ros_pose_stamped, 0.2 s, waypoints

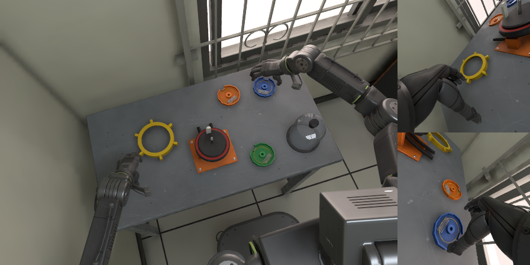R 637 -136 58, 9 -2 -100, 52 85 3, 81, tips 13 -7 103, 17 88 103, 3 92 102, -11 97 98, -23 92 83. L 427 390 109, 0 -1 -100, -96 27 0, 74, tips 12 11 103, 18 -77 106, 3 -75 105, -11 -76 102, -22 -78 91. Base. Camera 128 219 1044, 37 -5 -93, -29 -96 -6
right_pose: {position: {x: 0.6374, y: -0.1362, z: 0.0580}, orientation: {x: 0.273, y: 0.961, z: 0.004, w: 0.044}}
right_gripper: {position: 0.0806}
right_thumb: {thumb_x: 0.0127, thumb_y: -0.0070, thumb_z: 0.1027}
right_index: {index_x: 0.0174, index_y: 0.0881, index_z: 0.1028}
right_middle: {middle_x: 0.0033, middle_y: 0.0924, middle_z: 0.1017}
right_ring: {ring_x: -0.0105, ring_y: 0.0971, ring_z: 0.0982}
right_little: {little_x: -0.0233, little_y: 0.0920, little_z: 0.0828}
left_pose: {position: {x: 0.4268, y: 0.3899, z: 0.1086}, orientation: {x: 0.605, y: -0.796, z: 0.004, w: 0.002}}
left_gripper: {position: 0.0742}
left_thumb: {thumb_x: 0.0123, thumb_y: 0.0107, thumb_z: 0.1031}
left_index: {index_x: 0.0177, index_y: -0.0772, index_z: 0.1055}
left_middle: {middle_x: 0.0033, middle_y: -0.0751, middle_z: 0.1051}
left_ring: {ring_x: -0.0106, ring_y: -0.0762, ring_z: 0.1021}
left_little: {little_x: -0.0225, little_y: -0.0777, little_z: 0.0906}
base: {forward: 0.0000, left: 0.0000, turn_left: 0.000}

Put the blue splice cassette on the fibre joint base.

right_pose: {position: {x: 0.6377, y: -0.1363, z: 0.0578}, orientation: {x: 0.273, y: 0.961, z: 0.004, w: 0.045}}
right_thumb: {thumb_x: 0.0125, thumb_y: -0.0179, thumb_z: 0.0996}
right_index: {index_x: 0.0179, index_y: 0.0966, index_z: 0.1000}
right_middle: {middle_x: 0.0033, middle_y: 0.0970, middle_z: 0.1015}
right_ring: {ring_x: -0.0106, ring_y: 0.0970, ring_z: 0.0982}
right_little: {little_x: -0.0236, little_y: 0.0943, little_z: 0.0806}
left_pose: {position: {x: 0.3903, y: 0.4604, z: 0.0842}, orientation: {x: 0.571, y: -0.821, z: 0.000, w: 0.000}}
left_gripper: {position: 0.0575}
left_thumb: {thumb_x: 0.0123, thumb_y: -0.0014, thumb_z: 0.1046}
left_index: {index_x: 0.0177, index_y: -0.0689, index_z: 0.1056}
left_middle: {middle_x: 0.0033, middle_y: -0.0701, middle_z: 0.1052}
left_ring: {ring_x: -0.0106, ring_y: -0.0708, ring_z: 0.1021}
left_little: {little_x: -0.0231, little_y: -0.0721, little_z: 0.0922}
base: {forward: 0.0000, left: -0.0001, turn_left: 0.000}
